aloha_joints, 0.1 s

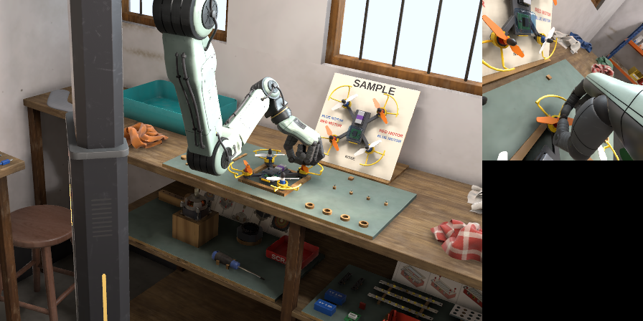R joints -48 14 97 -41 -101 72, 516 282 58, 5 -3 -100, 81 -58 6, 0, tips 22 43 127, 25 68 130, 8 54 75, -14 51 68. Torso joints 686. Base. Camera -202 -1378 838, 27 88 -40, 96 -27 6
[-0.834, 0.243, 1.686, -0.716, -1.770, 1.249, 0.00, 0.022, 0.043, 0.127, 0.025, 0.068, 0.130, 0.008, 0.054, 0.075, -0.014, 0.051, 0.068, 0.686, 0.000, 0.000, 0.000]

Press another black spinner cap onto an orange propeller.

[-0.833, 0.242, 1.674, -0.713, -1.762, 1.255, 0.00, 0.024, 0.054, 0.122, 0.027, 0.057, 0.124, 0.008, 0.054, 0.075, -0.014, 0.051, 0.068, 0.686, 0.000, 0.000, 0.000]
